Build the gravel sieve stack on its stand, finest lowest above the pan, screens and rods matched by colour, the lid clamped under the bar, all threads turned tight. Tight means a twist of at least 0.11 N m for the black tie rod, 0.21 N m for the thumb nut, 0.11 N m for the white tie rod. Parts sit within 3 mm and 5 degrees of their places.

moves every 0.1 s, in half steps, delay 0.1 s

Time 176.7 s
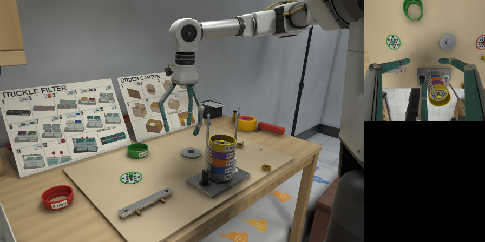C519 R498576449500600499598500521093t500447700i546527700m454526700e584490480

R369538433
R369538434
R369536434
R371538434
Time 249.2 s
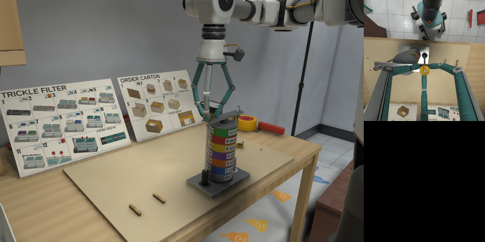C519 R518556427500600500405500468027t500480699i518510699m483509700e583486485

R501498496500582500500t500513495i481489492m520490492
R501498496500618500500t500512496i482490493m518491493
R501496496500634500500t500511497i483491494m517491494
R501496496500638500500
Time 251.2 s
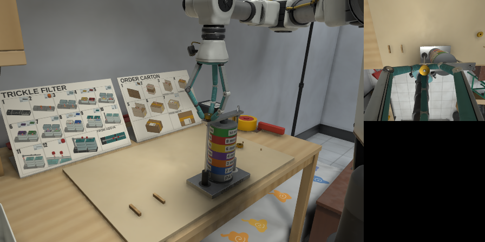C519 R518556426500600500600500508023t500482698i516509699m485507699e583487485

R504498499500640500500
R503496497502640500500
R503496497502642500500
R503496497500642500500
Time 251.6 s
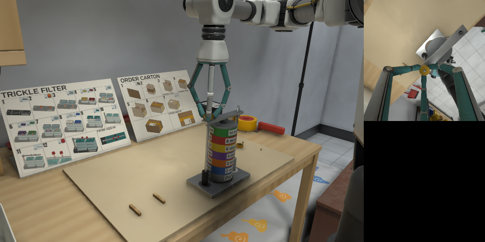C519 R518556426500600500577500436023t500482698i516509699m485507699e584487486

R503498497500642500500
R503496497500642500500
R503496497500640500500
R503496497500640500500e508496500
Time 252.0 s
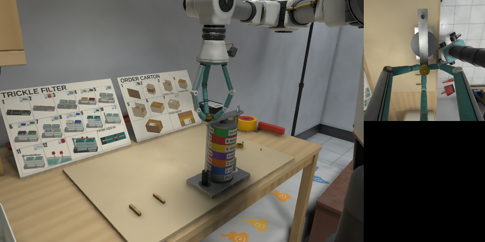C519 R518556426499600500509500400023t500483698i516509699m485507699e584487485

R503496497500634500500
R503496495500598500500t500509498i485491495m516494495
R503496495500556500500t500511497i483490493m518493493
Rt500513496i480488492m521491492
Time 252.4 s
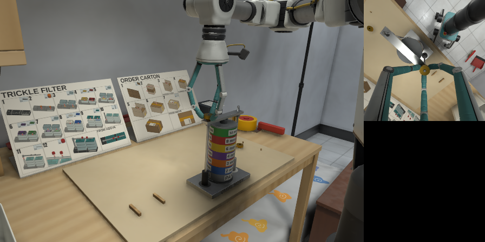C519 R518556427499600500441500420023t500483698i516509699m485508699e584487485

Rt500514495i478488491m522489491
Rm521489492
Rt500513496i479489492
Rt500506498i489494496m511495496
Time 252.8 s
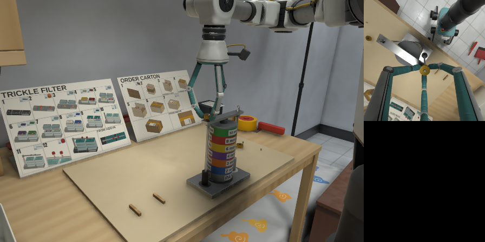C519 R518556427500600500433500426023t500483698i516509699m485508699e584487485

R501496496500496500500t500499500i500499500m501500500
R501496496500472500500i501500500m499501500
R501498496500432500500t500499500i502500500m499501500
R502498498500394500500t500498500i502501500m499501500
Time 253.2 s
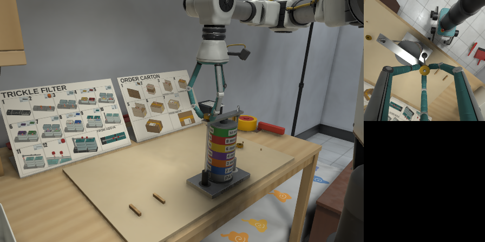C519 R518556427500600500436500424026t500481698i517510699m483508699e584487485

R502498498500372500500i502501500m499502500
R502498498502362500500t500498500e511496502
R502498498502360500500t500499500m499501500
R501498496502358500500t500499501i501501500m498501500
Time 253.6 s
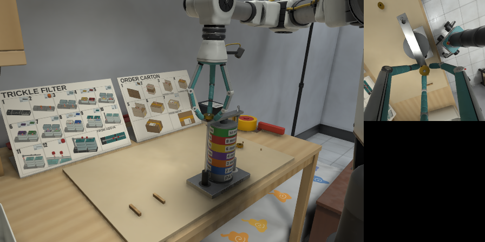C519 R518556427500600500493500400030t500479698i520511699m481510699e584488485

R501498496500360500500t500499501m498501500
R501498496500360500500t500499501
R502496498500360500500t500499500m499501500e511492502
R502496498500358500500t500499500
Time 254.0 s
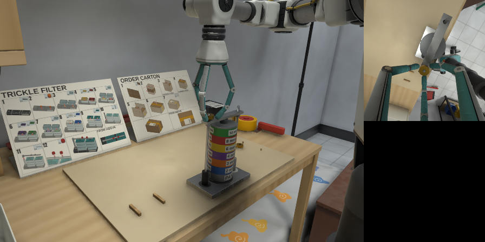C519 R518556426500600500565500424034t500477699i520512699m479511700e583488485

R502496498500358500500t500499500
R502498498500358500500
R502498498500360500500t500499500
R501498496500360500500
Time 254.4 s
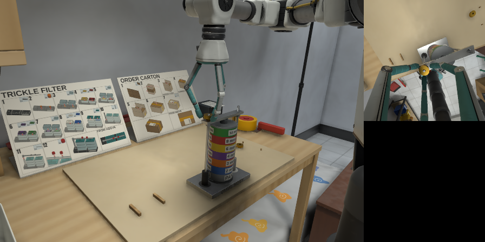C519 R518556427500600500600500492035t500476699i521512699m479512700e583487485

R501498496500360500500
R501498496500358500500e513492503
R502498498500358500500
R502498498500358500500
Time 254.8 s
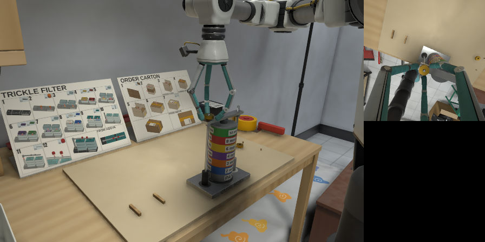C519 R518556426500600500577500564036t500476699i521512699m479512700e583487485

R502498498500358500500
R499498496498360500500
R501498496500360500500
R501498496500360500500
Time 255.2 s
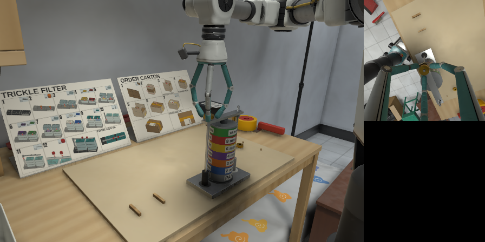C519 R518556427500600500509500600036t500476699i521512699m479512700e583487485

R502498498500358500500
R502498498500358500500e513496501
R502498498500358500500
R502496498500358500500
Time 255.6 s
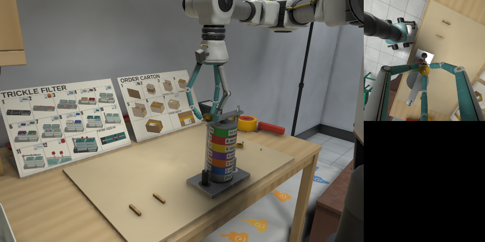C519 R518556426500600500436500577036t500476699i521512699m479512700e583487485

R501498496500360500500
R501496496500360500500t500504500i496498500m505498500
R501498496500360500500e511496502
R502498498500382500500t500504500m504497500
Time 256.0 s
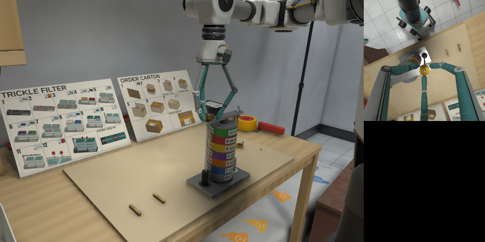C519 R518556426500600500401500510034t500476699i520511699m480512700e583487485

R502498498i497498500m504498499
R502498498500490500500t500509497i487492495m514492495
R501498496500556500500t500515495i480488492m520489492
R503498497500602500500t500513496i482488493
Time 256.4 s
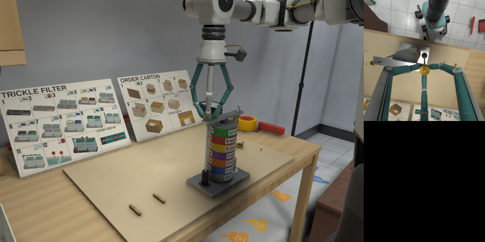C519 R518556427500600500407500463025t500481699i516511699m484509699e583486485

R503496497500628500500t500510497i485491494m514490494
R503496497500638500500t500509497i486492495m513491495e510496500
R501496496500640500500m512491495
R501496496500640500500m513490495
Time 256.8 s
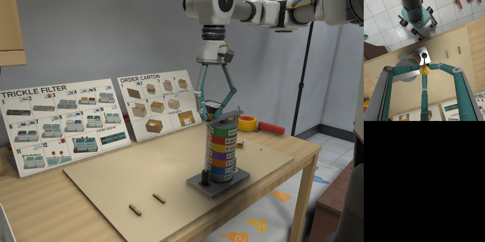C519 R518557427500600500403500523023t500482698i516510699m485509699e584487485

R501496496500640500500
R501496496500642500500t500510497i485491494
R501496496500642500500e508496500
R501498496500642500500
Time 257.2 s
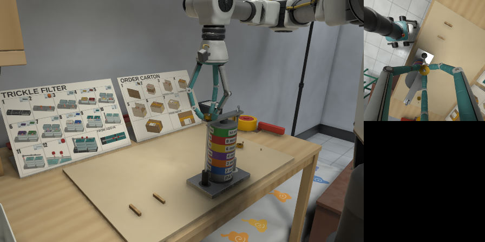C519 R518557427500600500447500584023t500482698i516510699m485509699e583487485

R502496498500642500500m514490494
R502496498500642500500
R502496498500642500500
R501496496500640500500
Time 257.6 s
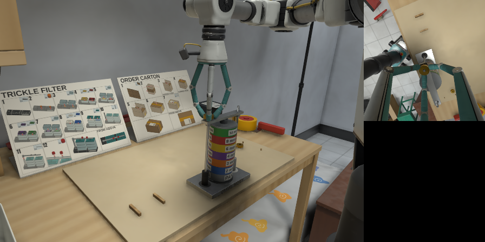C519 R518557427500600499522501598023t500482698i516510699m485509699e584487485

R501496496502640500500t500511496i484492494m515489494e509498502
R502496498502640500500
R502496498500642500500
R500496498500642500500t500513496i482491493m517489493
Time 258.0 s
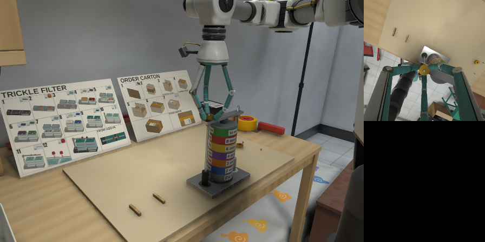C519 R518557426500600500584500554023t500481698i515510699m485508699e583487485

R502496498500642500500t500514496i482490493m518488492e513498501
R502496498500642500500
R502496498500642500500t500515495i481489492m520487491
R502496498500642500500t500517495i478487491m523486490
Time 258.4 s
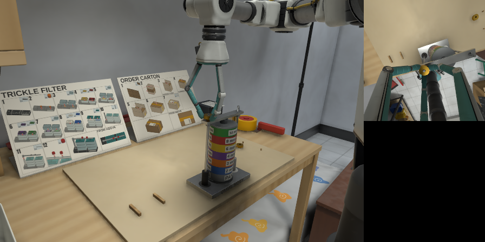C519 R518557426500600499598500479023t500482698i514510698m484508699e584487485

R502496498500640500500t500519493i476485489m526484488e508496500
R502496498500640500500t500520493i475484488m527483487
R502496498500640500500i476484489m526483488
R502496498500642500500t500519494
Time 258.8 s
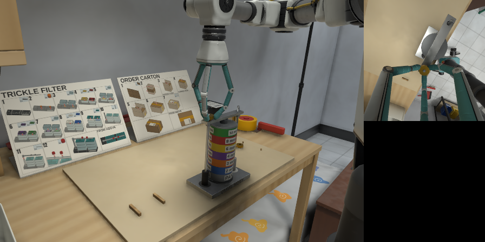C519 R518557426499600500555500417022t500482698i514510698m485508699e584487485

R502496498500642500500
R502496498500642498500
R502496498500642498500e506498501
R502496498500618498500
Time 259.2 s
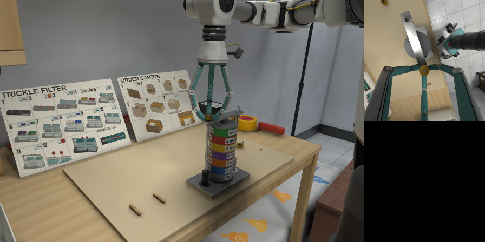C519 R518557426499600500480500402022t500482698i514510698m485508699e584488485

R503496497502576500500t500518494i477484490m525484489
R503496497
Rt500515496i481487492m520486491
Rt500517495i478486491m523484490
